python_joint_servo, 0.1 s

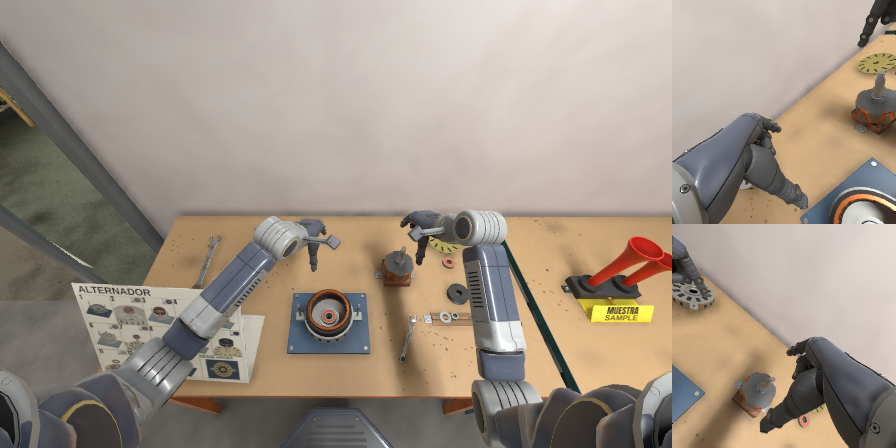R joints 35 22 -34 96 25 -75 -7, 535 -200 232, 3 12 -99, 98 20 6, 72, tips 15 -12 123, 16 106 123, 6 43 75, -10 40 66, -21 39 60. L joints 31 31 -66 90 17 -63 31, 536 47 198, 2 -15 -99, -98 20 -5, 72, tips 15 12 123, 15 -105 124, 6 -44 75, -10 -40 66, -21 -39 60. Torso joints 805. Base. Head 0 50. Camera 111 0 812, 64 0 -77, 0 -100 0
right.servo_j([0.615, 0.379, -0.586, 1.678, 0.432, -1.308, -0.123])
right.gripper.move(0.072)
right.move_thumb(0.015, -0.012, 0.123)
right.move_index(0.016, 0.106, 0.123)
right.move_middle(0.006, 0.043, 0.075)
right.move_ring(-0.010, 0.040, 0.066)
right.move_little(-0.021, 0.039, 0.060)
left.servo_j([0.535, 0.548, -1.146, 1.568, 0.295, -1.104, 0.536])
left.gripper.move(0.072)
left.move_thumb(0.015, 0.012, 0.123)
left.move_index(0.015, -0.105, 0.124)
left.move_middle(0.006, -0.044, 0.075)
left.move_ring(-0.010, -0.040, 0.066)
left.move_little(-0.021, -0.039, 0.060)
torso.move(0.805)
base.move(0.000, 0.000, 0.000)
head.move(0.001, 0.872)

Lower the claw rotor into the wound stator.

right.servo_j([0.647, 0.428, -0.526, 1.568, 0.555, -1.283, -0.145])
right.move_index(0.015, 0.106, 0.124)
right.move_middle(0.006, 0.043, 0.074)
left.servo_j([0.376, 0.560, -1.107, 1.459, 0.248, -1.021, 0.707])
left.gripper.move(0.071)
left.move_middle(0.006, -0.043, 0.075)
left.move_ring(-0.011, -0.040, 0.067)
left.move_little(-0.021, -0.038, 0.060)
